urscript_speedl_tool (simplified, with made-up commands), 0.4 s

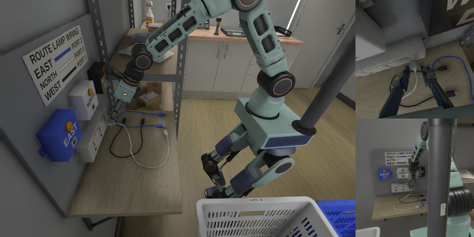R -231 459 570, -46 89 -2, -2 1 100, 30. Base. Camera 1426, 5 62 78, 100 -7 0

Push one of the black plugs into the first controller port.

speedl(in_tool([-0.010, 0.063, -0.034, -0.30, -0.03, 0.67]), a=5)
rq_move(199)
set_base([0.000, 0.000, 0.000])
